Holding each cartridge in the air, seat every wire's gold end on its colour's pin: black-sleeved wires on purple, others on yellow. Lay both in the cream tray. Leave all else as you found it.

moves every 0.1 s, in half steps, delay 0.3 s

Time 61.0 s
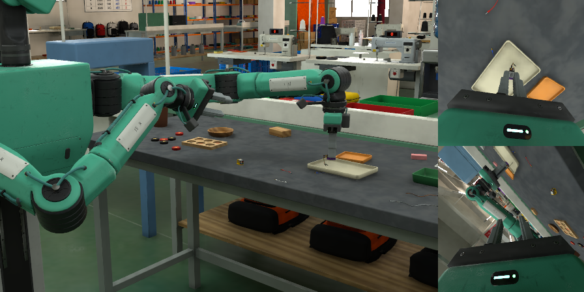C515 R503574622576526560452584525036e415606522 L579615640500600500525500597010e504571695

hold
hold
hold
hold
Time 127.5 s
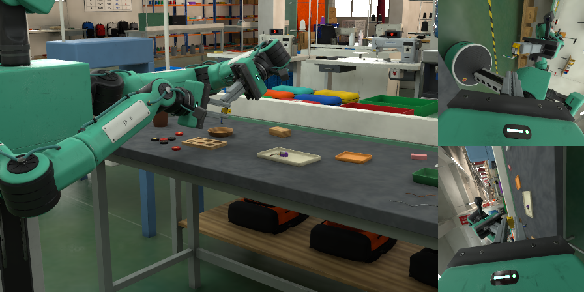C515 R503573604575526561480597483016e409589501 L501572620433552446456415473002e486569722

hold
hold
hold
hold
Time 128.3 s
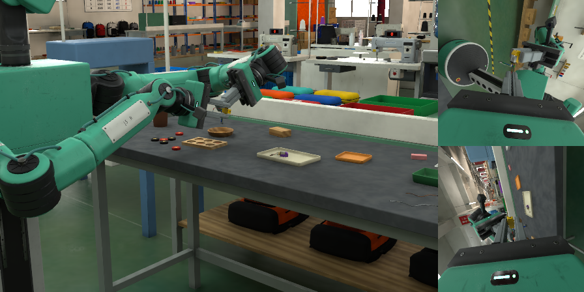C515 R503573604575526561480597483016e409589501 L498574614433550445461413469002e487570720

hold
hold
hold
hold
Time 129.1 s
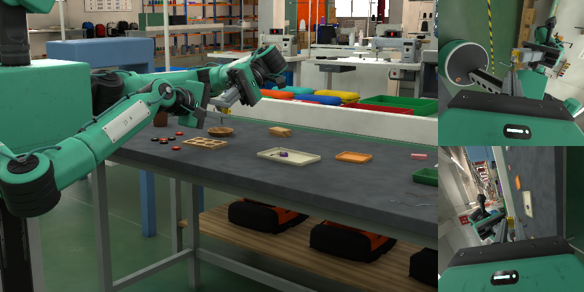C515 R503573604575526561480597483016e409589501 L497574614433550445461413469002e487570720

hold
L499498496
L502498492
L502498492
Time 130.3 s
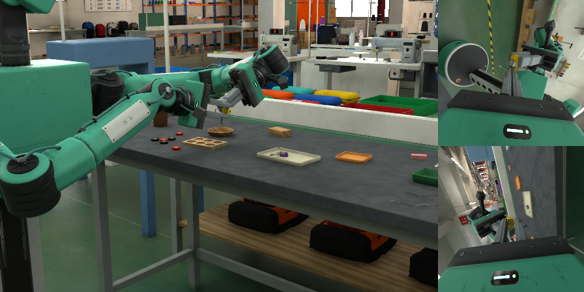C515 R503573604575526560480597483016e409589501 L499574612433550445461413469002e489572718

hold
hold
hold
hold
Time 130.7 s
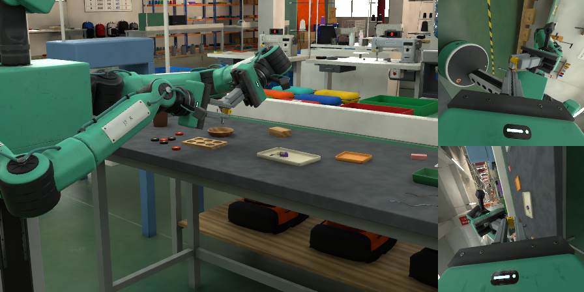C515 R504573604576526560480597483016e409589501 L500574611432550446461413469002e490571716

hold
hold
hold
hold
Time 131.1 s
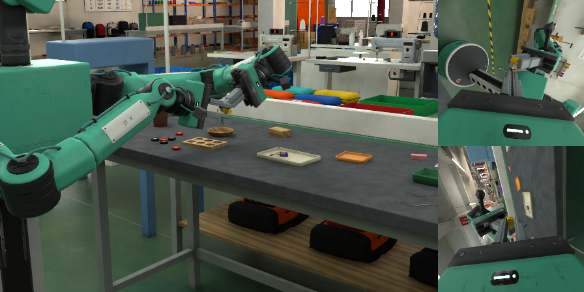C515 R504573604576526560480597483016e409589501 L500574611432550446461413469002e490571716

hold
hold
hold
hold
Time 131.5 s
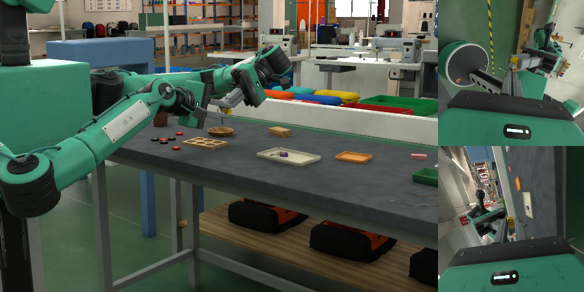C515 R504573604576526560480597483016e409589501 L500574611432550446461413469002e490571716

hold
hold
hold
hold
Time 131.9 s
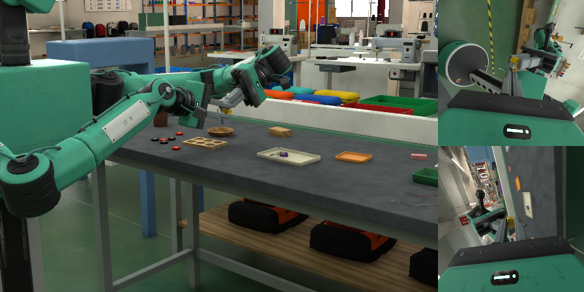C515 R504573604576526560480597483016e409589501 L500574611432550446461413469002e490571716

hold
hold
L497498499
L494498502497500499510
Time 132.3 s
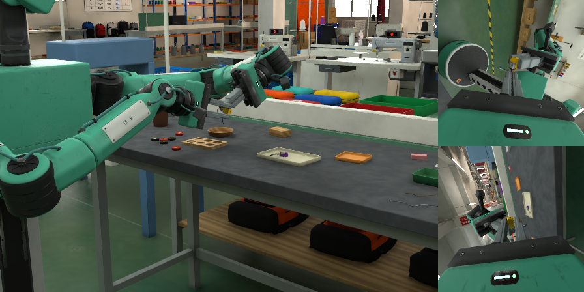C515 R504573604576526560480597483016e409589501 L500574611432550446461413469002e490571716

L494498502499500498507
hold
hold
L499496503
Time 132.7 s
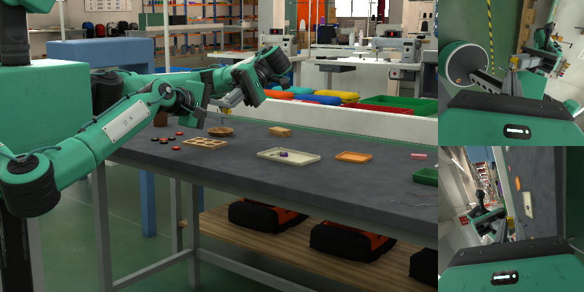C515 R503573604575526560480597483016e409589501 L500574611432550446461413470010e490571717

L504490514
L513482527502498503500
L520476537510488520500
L522476538522478538526
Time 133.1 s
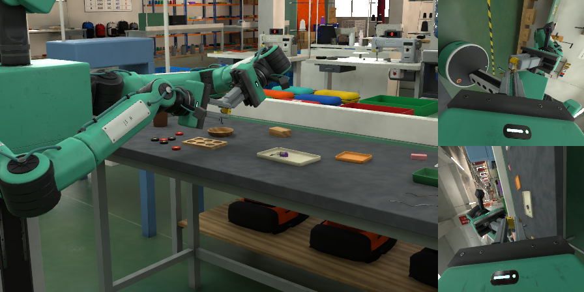C515 R503573604575526561480597483016e409589501 L500574611433550446460413469008e490571717

L521484532534474552500
L520490523542472561500
L519496514545472566500
L519502507546474568500
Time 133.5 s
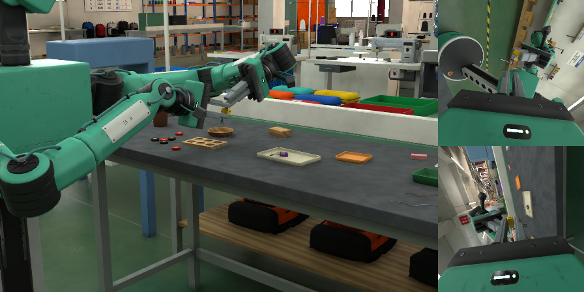C515 R503573604575526561480597483016e409589501 L504570618431545443477412459011e487570720

R497498499494498494500 L519508500546478568500
R498498501485496488500e501478494 L516510495546482568500
R498498501474492479500 L511514491548486569500
R498496501465488472500 L510514489548490569500
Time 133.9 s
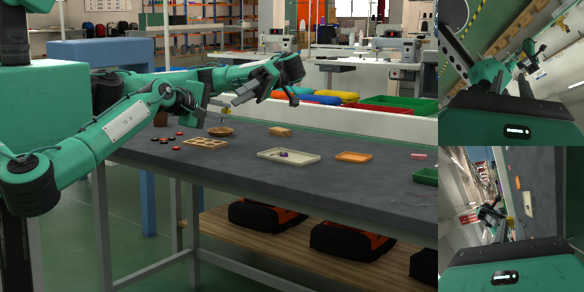C515 R503573604575526561480597483016e409589501 L509569622425528440529433432034e487570720

R497498499464488471500 L508514487549494571500
R499498498468488473500e498458489 L507512486549498568500
R497498499475492480500 L505514482549502568500
R497498499485496488500 L504512481548506569500
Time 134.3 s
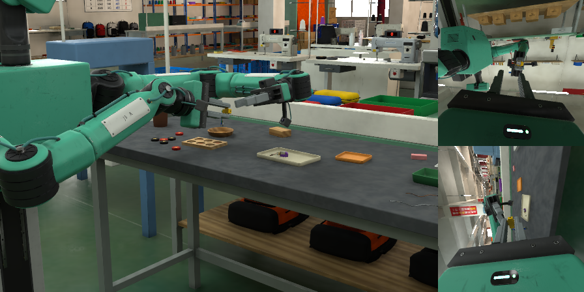C515 R504574604576526560493595468016e409582499 L512572621422512438559478422034e488572718

R498498501494498494500 L497512478548510569500
L490508473548512566500
R496498501 L481500472542512556500
L474494474530512542500
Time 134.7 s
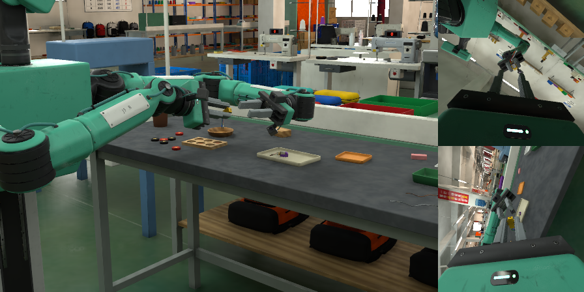C515 R504574604576526560512584448016e408576497 L515576617422490439551546427034e491576715

L470492476516508525500
L472490480
L483492489
L493496497
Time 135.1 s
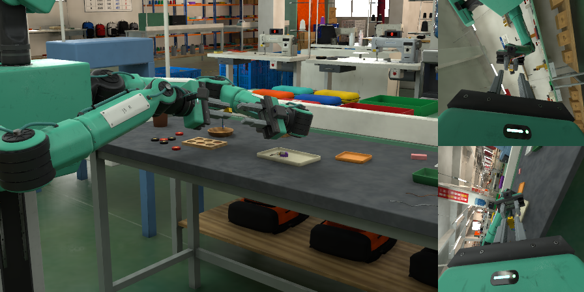C515 R504574604576526560513584447016e408576497 L512577611424475440517582445034e493578713

hold
hold
hold
hold
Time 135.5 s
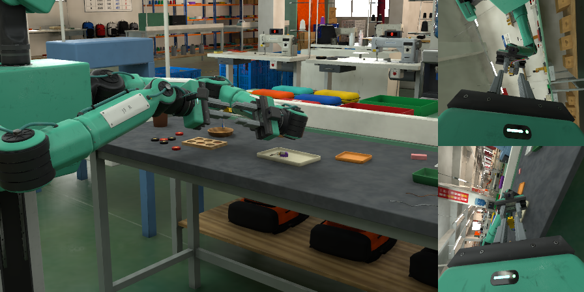C515 R504574604576526560513584447016e408576497 L508576608424474441513583446034e493578713

hold
hold
hold
hold
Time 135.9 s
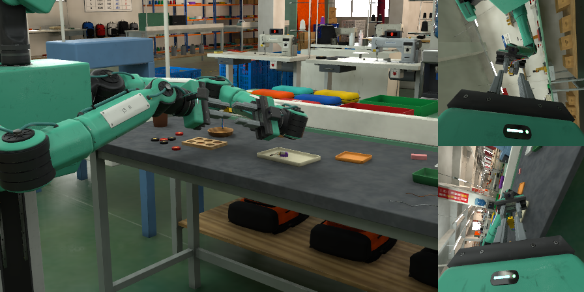C515 R504574604576526560513584447016e408576497 L508576608424474441513583446034e493578713

hold
hold
hold
hold
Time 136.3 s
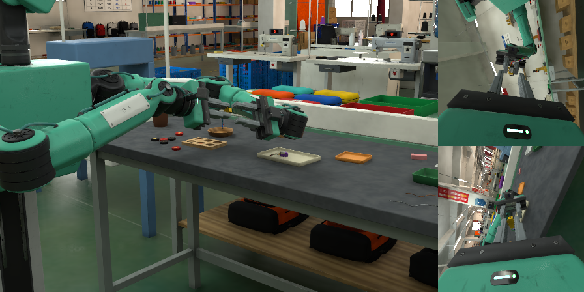C515 R504574604576526560513584447016e408576497 L508576608424474441513583446034e493578713

hold
hold
hold
hold
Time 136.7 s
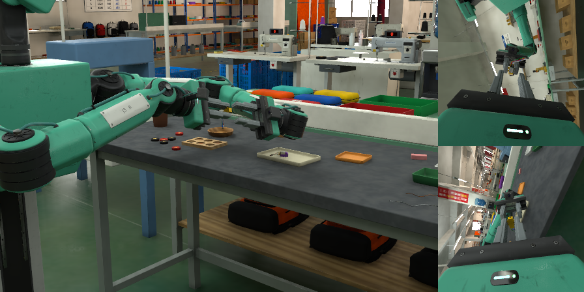C515 R504574604576526560513584447016e408576497 L508576608424474441513583446034e493578713

L494496499
L492496495
L487494492
L483494489
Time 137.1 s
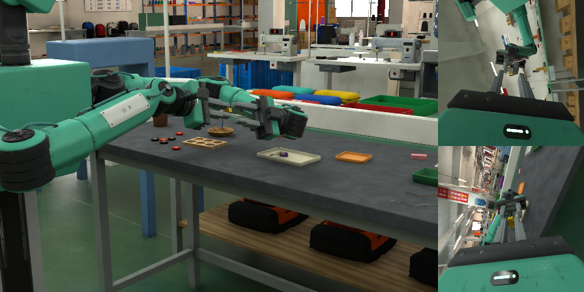C515 R504574604576526560513584447016e408576497 L508576608424474441513583446034e493578713

L483494492
L486494493e503490498
L488494493e502494499
L492494495502500499467
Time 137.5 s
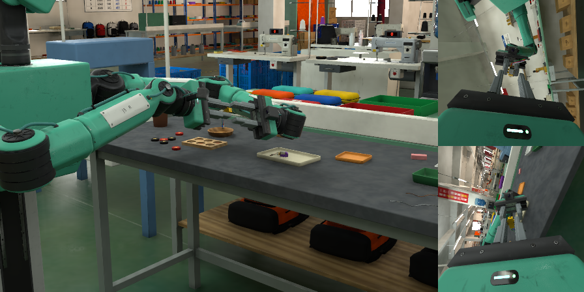C515 R504574604576526560513584447016e408576497 L506575606424474441513583446034e493578713

hold
L496498501500500500500
hold
hold
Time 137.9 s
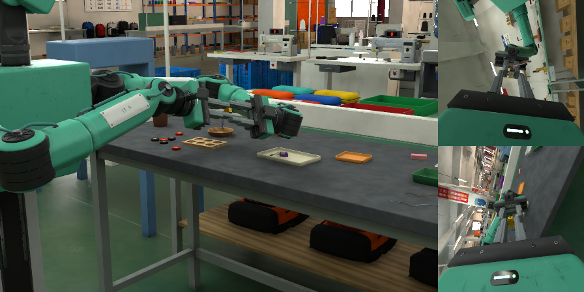C515 R504574604576526560513584447016e408576497 L504575605424474440513584447033e493577713

hold
hold
hold
hold
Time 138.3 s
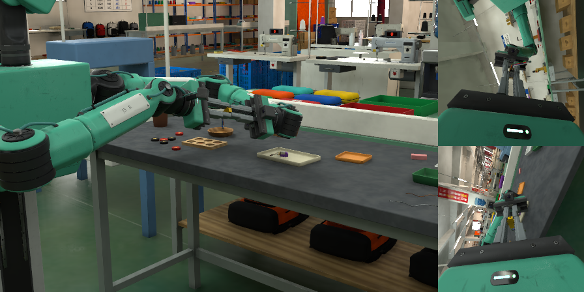C515 R504574604576526560513584447016e408576497 L504575605424474440513584447010e493577713

L496498501
hold
R497498499499500498500
hold
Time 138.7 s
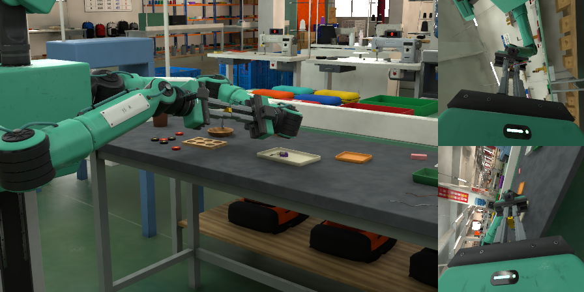C515 R504574604576526560513584447016e408576497 L504575605424474440513584447010e492577713

hold
hold
R499496498500500500520
hold
R497498499
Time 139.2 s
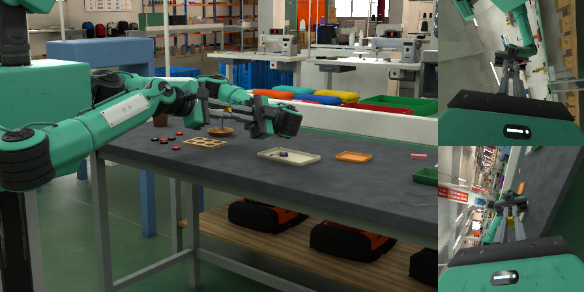C515 R504574604576526560513584447016e408576497 L504575605424474440514583447010e492577713

hold
L499498503
L512502511
L527508523501500497500
